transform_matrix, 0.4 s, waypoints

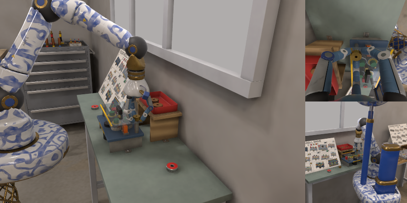R 501 45 125, 0 1 -100, -100 9 0, 30, tips 0 -22 147, 21 11 146, -20 12 146. Base. Camera 567 -746 502, -1 93 -37, 100 2 2
matrix: -0.094 -0.996 0.002 0.501 -0.996 0.094 0.010 0.045 -0.010 -0.001 -1.000 0.125; gripper: 0.030; thumb: 0.000 -0.022 0.147; index: 0.021 0.011 0.146; middle: -0.020 0.012 0.146
base: 0.000 0.000 0.000

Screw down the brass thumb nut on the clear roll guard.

matrix: -0.094 -0.996 0.001 0.502 -0.996 0.094 0.011 0.045 -0.011 0.000 -1.000 0.128; gripper: 0.039; thumb: 0.000 -0.027 0.147; index: 0.023 0.014 0.146; middle: -0.024 0.014 0.146
